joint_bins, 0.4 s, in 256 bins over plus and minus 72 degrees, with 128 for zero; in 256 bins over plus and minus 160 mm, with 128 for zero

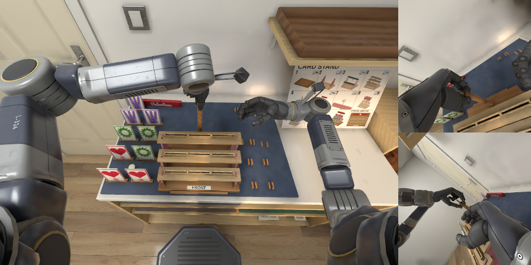R joints 50 43 -51 65 122 -97 5, 452 -156 273, -63 78 0, 78 63 -1, 36, tips 15 21 125, 21 73 126, 4 72 126, -13 73 121, -27 74 109. L joints 15 93 -84 96 57 -90 82, 505 -5 279, 0 0 -100, -100 -3 0, 8, tips 15 -35 125, 24 -57 126, 6 -59 125, -10 -41 58, -22 -40 53. Torso joints 627. Base. Head 0 54. Camera 106 -2 678, 58 0 -81, 0 -100 0

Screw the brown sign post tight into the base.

128 128 128 128 128 128 128 95 128 128 128 128 128 128 128 128 128 128 128 128 128 128 128 148 121 134 125 159 168 34 0 128 128 128 128 128 128 128 128 128 128 127 127 128 127 127 128 128 128 128 128 128
